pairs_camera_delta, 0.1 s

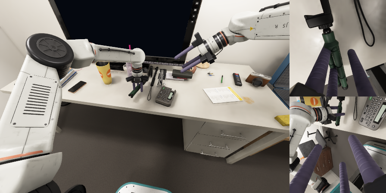R 178 -154 545, -72 40 57, 60 -6 80, 67. L -48 -52 806, 0 70 71, 89 33 -32, 43. Camera 593, 0 -70 -72

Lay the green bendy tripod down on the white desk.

R: position x=+0 y=+0 z=+0 | L: position x=+1 y=+9 z=+23 rotation rx=+0.3 ry=+0.1 rz=-0.1 grip=-8
